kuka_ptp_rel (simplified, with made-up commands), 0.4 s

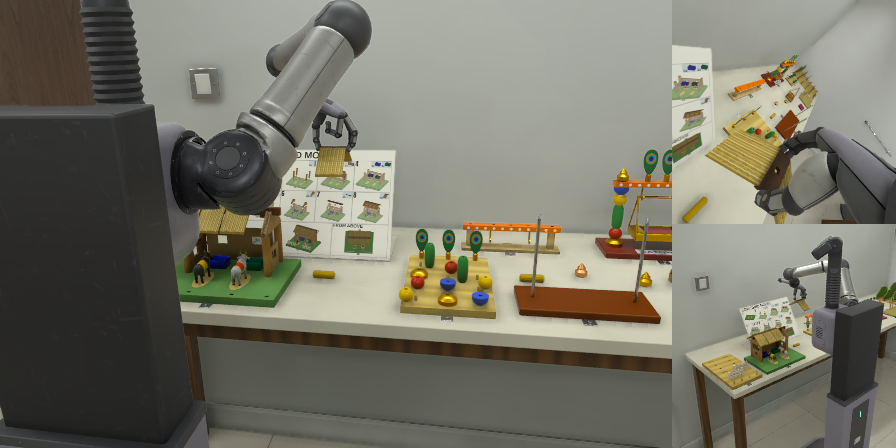R joints 143 30 41 95 -74 -100 131, 488 -213 1085, 1 0 -100, 0 -100 0, 52, tips 12 8 104, 20 72 105, 5 72 105, -9 35 49. Torso joints 750. Base. Camera -654 -441 1296, 93 19 -32, 19 -98 -3

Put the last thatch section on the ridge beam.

PTP_REL {A1 0.06, A2 0.20, A3 -0.08, A4 0.08, A5 -0.09, A6 0.06, A7 -0.09}
GRIP(37.1)
SET_base({forward -61.1, left 91.7, turn_left -0.27})
